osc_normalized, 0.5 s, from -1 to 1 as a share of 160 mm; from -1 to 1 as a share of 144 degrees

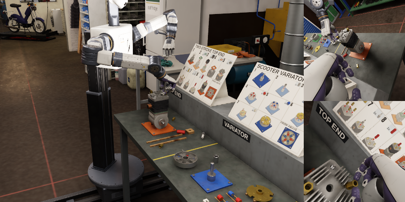R 542 -266 214, 0 0 -100, 39 92 0, 4, tips 12 33 106, 18 60 107, 6 45 63, -10 43 56, -22 42 50. L 391 93 323, 0 0 -100, -21 98 1, 15, tips 17 -26 106, 17 -68 107, 7 -43 74, -10 -40 66, -22 -40 59. Base. Camera 1137 -1716 787, -40 84 -36, 91 43 -1

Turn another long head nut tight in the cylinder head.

[0.000, 0.000, 0.000, 0.000, 0.000, 0.000, 0.75, 0.025, -0.017, -0.002, 0.000, 0.017, 0.006, 0.000, -0.006, 0.064, 0.003, -0.015, 0.038, -0.002, -0.011, 0.052, 0.000, 0.000, 0.000, 0.000, 0.000, 0.000, 0.70, 0.000, 0.000, 0.000, 0.000, 0.000, 0.000, 0.000, 0.000, 0.000, 0.000, 0.000, 0.000, 0.000, 0.000, 0.000, 0.000, 0.000, 0.000]
